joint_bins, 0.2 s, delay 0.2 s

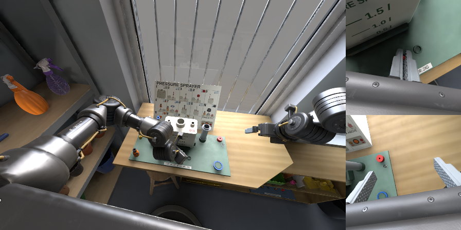R joints 107 53 -111 133 -71 -28 -14, 505 -320 235, 52 0 -86, 1 -100 0, 110. L joints 71 15 -105 119 -61 -53 -37, 431 19 61, 43 -32 -85, -60 -80 0, 5. Torso joints 790. Base. Camera 129 14 686, 67 12 -73, 18 -98 0

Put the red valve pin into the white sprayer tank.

129 128 128 128 127 129 129 255 163 121 122 140 125 152 158 0 127 128 128 128
